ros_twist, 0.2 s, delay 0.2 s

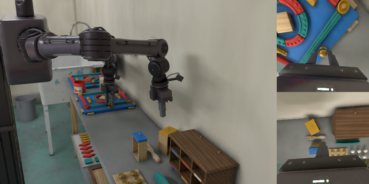R 548 -355 227, 12 0 -99, 3 -100 0, 0. L 481 256 53, 0 0 -100, 53 -85 0, 35. Base. Camera 66 -1332 719, 33 88 -34, 93 -35 0

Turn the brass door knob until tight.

right_twist: {linear: {x: 0.000, y: 0.000, z: 0.000}, angular: {x: 0.00, y: 0.00, z: 0.00}}
right_gripper: {position: 0.000}
left_twist: {linear: {x: 0.004, y: 0.000, z: -0.001}, angular: {x: -0.01, y: 0.00, z: 0.05}}
left_gripper: {position: 0.000}
cmd_vel: {linear: {x: 0.000, y: 0.000}, angular: {z: 0.00}}
